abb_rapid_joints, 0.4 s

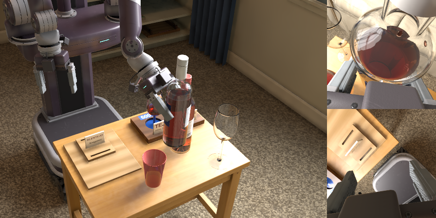R joints -2 4 21 137 -1 8 40, 328 -181 709, 18 0 -98, -60 -79 -11, 94. L joints -23 47 3 92 85 -32 -53, 643 69 741, 73 27 -63, 34 -94 -1, 74. Torso joints 464. Base. Camera 1357 -473 1416, -66 46 -60, 54 84 5
T_ROB_R: MoveAbsJ [-1.9,3.6,21.1,136.7,-0.6,8.2,40.2], vmax, fine, tool0;
T_ROB_R: g_MoveTo 93.9;
T_ROB_L: MoveAbsJ [-23.2,46.6,3.1,91.7,84.5,-32.5,-53.3], vmax, fine, tool0;
T_ROB_L: g_MoveTo 73.9;
Set_torso [464.2];
Set_base [0.0,0.0,0.0];

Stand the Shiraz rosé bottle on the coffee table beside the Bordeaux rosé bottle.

T_ROB_R: MoveAbsJ [-1.9,3.5,21.2,136.9,-0.3,8.1,39.9], vmax, fine, tool0;
T_ROB_L: MoveAbsJ [-23.4,67.8,-3.3,68.2,107.6,-48.2,-62.4], vmax, fine, tool0;
T_ROB_L: g_MoveTo 64.0;
Set_base [-0.2,0.0,0.0];
